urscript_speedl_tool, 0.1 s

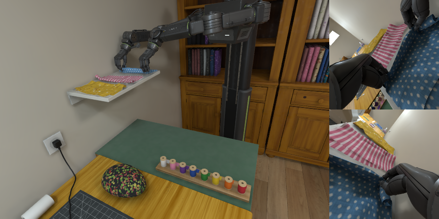R -279 249 1089, -3 100 -4, -64 -5 -77, 0, tips 19 47 99, 19 54 105, 5 36 102, -10 42 102, -23 44 92. L -131 248 1008, -4 100 -4, 75 5 66, 0, tips 13 -40 101, 19 -47 107, 4 -45 104, -10 -39 103, -24 -40 92. Base. Camera 673, -4 45 89, 100 9 0

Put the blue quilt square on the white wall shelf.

speedl(in_tool([0.000, 0.000, 0.000, 0.00, 0.00, 0.00]), a=5) # right
rq_move(255) # right
set_thumb([0.000, 0.000, 0.000]) # right
set_index([0.000, 0.000, 0.000]) # right
set_middle([0.000, 0.000, 0.000]) # right
set_ring([0.000, 0.000, 0.000]) # right
set_little([0.000, 0.000, 0.000]) # right
speedl(in_tool([0.000, 0.000, 0.000, 0.00, 0.00, 0.00]), a=5) # left
rq_move(255) # left
set_thumb([0.000, 0.000, 0.000]) # left
set_index([0.000, 0.000, 0.000]) # left
set_middle([0.000, 0.000, 0.000]) # left
set_ring([0.000, 0.000, 0.000]) # left
set_little([0.000, 0.000, 0.000]) # left
set_base([0.019, 0.010, 0.00])
